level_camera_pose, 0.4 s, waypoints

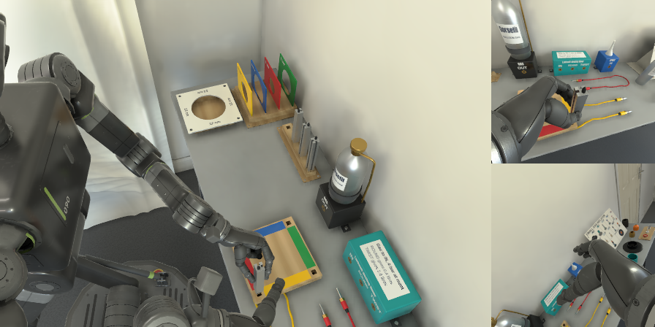R 91 660 207, 64 48 60, 69 -1 -73, 96, tips 15 -12 123, 21 106 124, 4 106 125, -13 107 122, -28 104 102. L 29 988 398, 25 74 -62, -93 0 -37, 15, tips 15 -30 124, 24 -60 125, 6 -60 126, -10 -43 56, -22 -42 51. Base. Camera 1130, 0 80 59, 100 0 0
R523665302564548560569499427096t500500500i500500500m500500500r500500500l500500500 L507747349525574438407500463015t500500500i500500500m500500500r500500500l500500500 B500500500

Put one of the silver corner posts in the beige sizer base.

L507748349525574438407500463000t502485495i499507498m499509496
